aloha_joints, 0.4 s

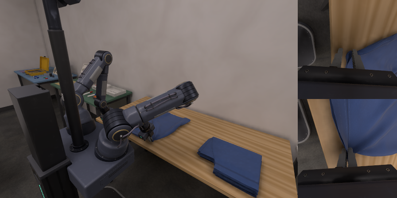R joints 25 61 33 136 48 -58 28, 371 -142 821, 41 0 -91, 91 0 41, 3. L joints -12 51 -28 141 -7 -36 91, 349 225 820, 41 0 -91, 91 0 41, 24. Torso joints 562. Base. Camera -277 -639 1458, 72 57 -38, 63 -78 2
[-0.203, 0.894, -0.488, 2.468, -0.123, -0.624, 1.580, 0.22, 0.440, 1.057, 0.575, 2.378, 0.838, -1.021, 0.492, 0.03, 0.562, 0.000, 0.000, 0.000]

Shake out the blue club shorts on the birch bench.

[-0.211, 0.865, -0.494, 2.484, -0.124, -0.610, 1.574, 0.26, 0.439, 1.058, 0.573, 2.376, 0.841, -1.020, 0.490, 0.00, 0.562, 0.000, 0.000, 0.000]
